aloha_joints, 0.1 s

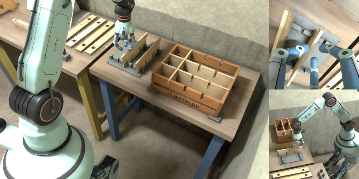R joints 7 22 97 2 53 -88, 473 -62 121, -4 1 -100, 18 98 0, 27, tips 0 -22 147, 18 10 146, -18 11 147. Torso joints 223. Base. Camera -308 -462 822, 59 27 -76, 39 -92 -3
[0.130, 0.392, 1.693, 0.032, 0.929, -1.537, 0.19, 0.000, -0.022, 0.147, 0.018, 0.010, 0.146, -0.018, 0.011, 0.147, 0.223, 0.000, 0.000, 0.000]

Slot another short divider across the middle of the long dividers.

[0.130, 0.402, 1.693, 0.033, 0.919, -1.538, 0.19, 0.000, -0.022, 0.147, 0.018, 0.010, 0.146, -0.018, 0.011, 0.147, 0.223, 0.000, 0.000, 0.000]
